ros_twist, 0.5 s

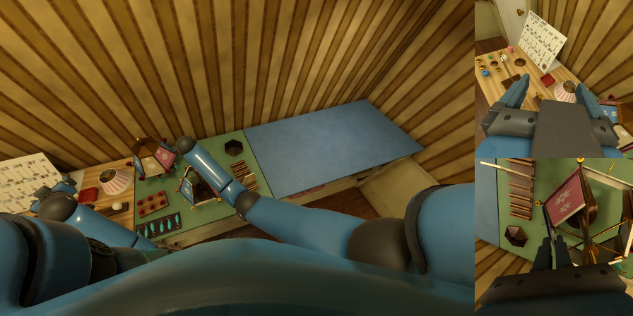R 506 129 240, 16 -16 -97, -69 69 -22, 13. L 349 648 387, 47 76 -46, 85 -52 1, 94. Base. Camera 99 -4 934, 54 -3 -84, -6 -100 0

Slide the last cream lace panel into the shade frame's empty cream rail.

right_twist: {linear: {x: 0.029, y: -0.023, z: 0.064}, angular: {x: 0.20, y: -0.06, z: -0.27}}
right_gripper: {position: 0.013}
left_twist: {linear: {x: 0.000, y: 0.000, z: 0.000}, angular: {x: 0.00, y: 0.00, z: 0.00}}
left_gripper: {position: 0.094}
cmd_vel: {linear: {x: 0.000, y: 0.000}, angular: {z: 0.000}}
